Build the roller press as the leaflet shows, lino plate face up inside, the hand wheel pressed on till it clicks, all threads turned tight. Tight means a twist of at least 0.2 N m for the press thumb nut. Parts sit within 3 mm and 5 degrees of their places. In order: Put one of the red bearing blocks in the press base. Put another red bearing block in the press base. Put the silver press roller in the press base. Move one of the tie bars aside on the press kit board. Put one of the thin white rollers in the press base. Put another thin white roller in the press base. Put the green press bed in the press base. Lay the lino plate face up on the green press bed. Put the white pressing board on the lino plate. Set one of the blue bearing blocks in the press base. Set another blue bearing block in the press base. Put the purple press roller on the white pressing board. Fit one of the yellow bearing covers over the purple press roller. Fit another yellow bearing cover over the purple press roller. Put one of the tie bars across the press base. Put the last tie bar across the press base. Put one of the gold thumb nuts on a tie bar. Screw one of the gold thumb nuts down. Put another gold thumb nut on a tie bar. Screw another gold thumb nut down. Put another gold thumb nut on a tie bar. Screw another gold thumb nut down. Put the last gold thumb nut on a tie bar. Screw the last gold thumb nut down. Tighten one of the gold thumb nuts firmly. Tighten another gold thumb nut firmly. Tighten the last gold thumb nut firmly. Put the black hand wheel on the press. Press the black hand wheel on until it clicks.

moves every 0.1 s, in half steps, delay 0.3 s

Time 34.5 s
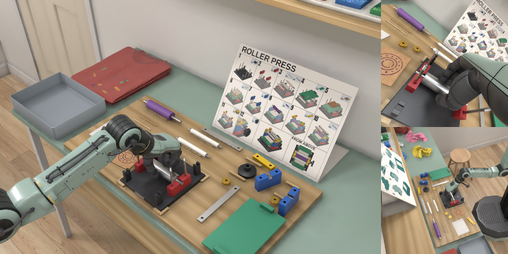C539 R470722486499600502569499572030t519531648i530580650m508580649r486552568e386678408

R500468500m500504500r500497508
R500480500t501499500m500501500r500499507
Rr500500505
Rr500500503
Rr500500502
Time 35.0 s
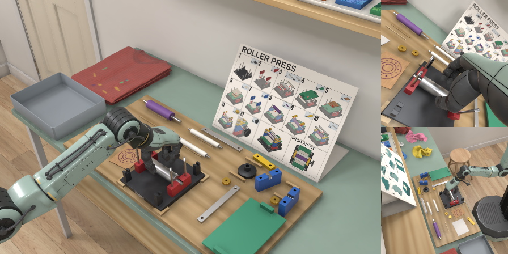C539 R470715486499600502569499572044t519525648i530587650m508588650r487549574e387678408

R502498502t500501501i500498500m500499501
R507482508t500504501i500494500m500495501
R517466516t500508500i500491500m500492500
R539474537502500498500t500510500i500490500m500490500
R561492558503500497500t500511500i500494500m500494500
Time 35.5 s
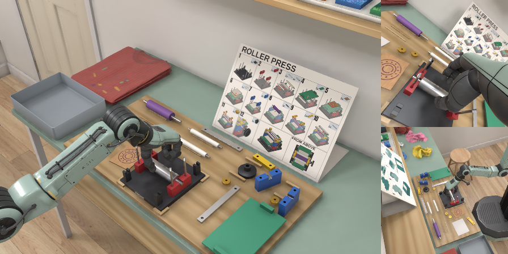C539 R470714486499600502569499572044t519525648i530587650m508587650r487549579e387678409

R573510571t500504500i500494500m500494500
R576520573503500497500t500504500m500495500
R575522571t500504499i500497499m500497499
R575522571503500495500t501514496i499493498m500493497r500500497
R573522569503502495500t500501500i500499500m500499500r500499500
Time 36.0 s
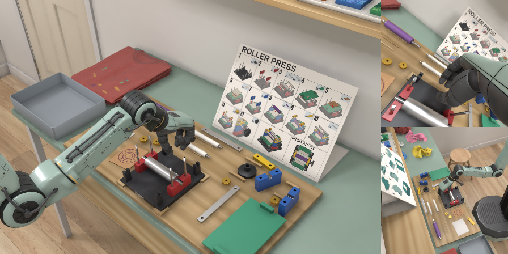C539 R483710498500600503569498572020t520537649i530576650m508576650r487549579e400675419

R568522567503502495500m500501501r500500501
R562520562503500495500i501503501r500500502
R558518555503500495500
R553516550
R542512542503502495500
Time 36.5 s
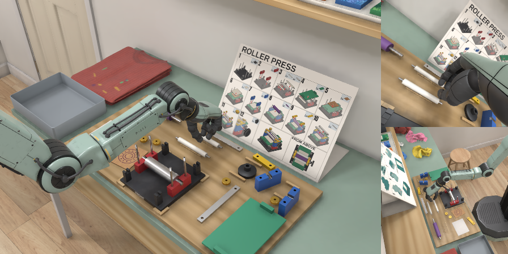C539 R503716517503600504570495572010t520542648i530571650m508572650r487548579e418665435

R531510529
R516506514
R505500503502500498500
R500500498
hold
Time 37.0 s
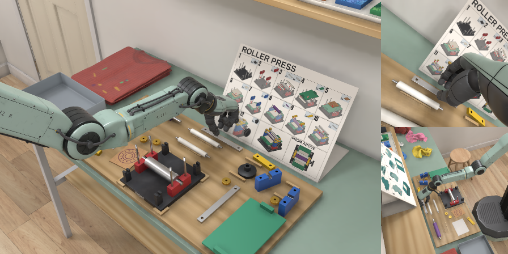C539 R516720529505600505570492571014t520540649i531572650m508573650r487549580e431652446

hold
R500518500
R498534500
R498536500
R498526500
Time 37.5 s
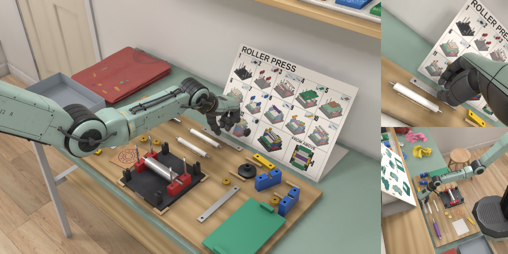C539 R517721530506600506570491571014t520540649i531572650m508573650r487549580e431652446

R498514498
R500504500
hold
hold
hold
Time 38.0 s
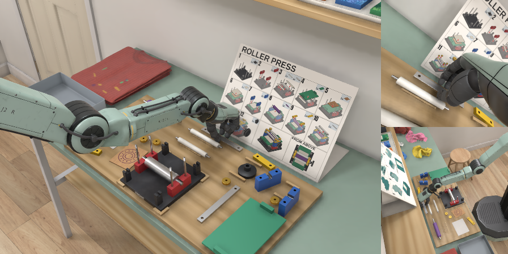C539 R517728530506600506570491571014t520540649i531572650m508573650r487549580e432650447

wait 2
Rt500501500i500496500m500496500
Ri500495500m500495500
Ri500494500m500495500
Rt500505499i499498499m500498499
Rt501509498i499498499m500498499r500500498
Rt501510498i499498499m500497499r500500497
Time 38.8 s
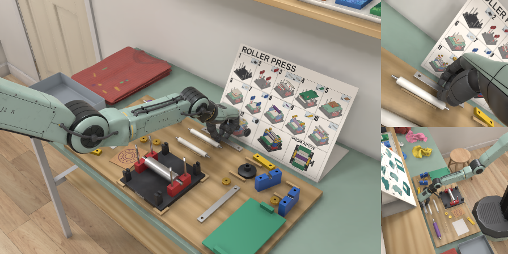C539 R517728530506600507570491571011t520539649i531569650m508570650r487549580e432650448

Rt500507498r500500497
Rt500505498i500498499m500497498r500500497
Rt500503499i500498499r500501497
Rt500504499m500496498
Rt500505498i500498499r500501498
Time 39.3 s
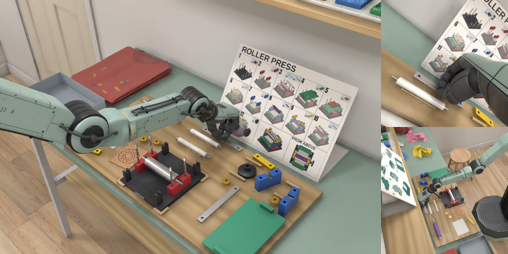C539 R517727530506600507570491571001t520547647i530566649m508568650r487549577e432650448

R500496498t501506498m500495498r500500498
R500480500t501507498i499497499r500500498
R501462496500506500500t501508497m499494497
R501452488500516500500t501509497i499498500r500501499
R500460480500526500500t501510497m499493497r500501498
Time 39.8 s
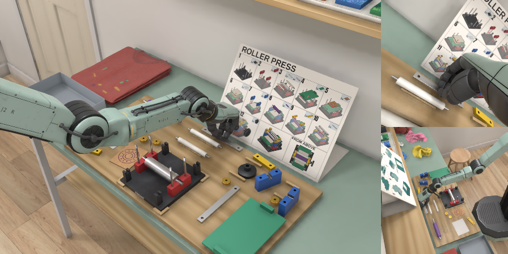C539 R517727529506600506570491571000t520548647i530565648m508568650r487550573e432650447

R501480478500532500500i500497499
R501496476498536500500t502511496m500492496
R501502476498536500500t502512496r500500499
R501500476500536500500t502513495i499497498m499491495r500500499
R500500473500536500500m499490495r500501498
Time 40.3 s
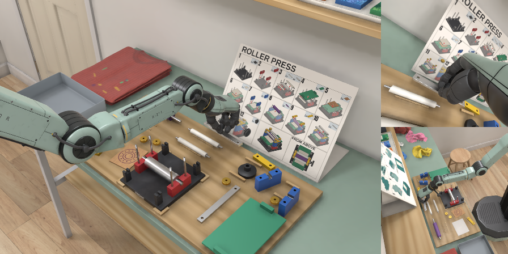C539 R517718526507600506581491558000t520549647i529562648m508569650r487551571e427655445

R500500473498536500500t502514494i499496499
R501502476498536500500m499489495
R503502476498536500500r500500499
R501502476498536500500i499496498
R501500476498536500500
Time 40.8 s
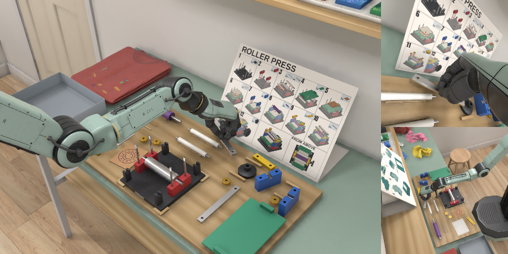C539 R517718518508600503596491527000t520549647i529562648m509569650r486551568e423658444

R501500476500536500500
R501502476500536500500
R501506474498536500500
R501516478498530500500
R499536484498524502500
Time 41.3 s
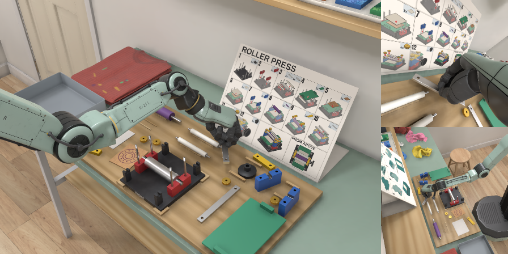C539 R518719511509600500599491493000t519550647i529561648m508569651r487551568e422657447

R501542488498516502500
R501530496500506500500
R498518498
hold
hold
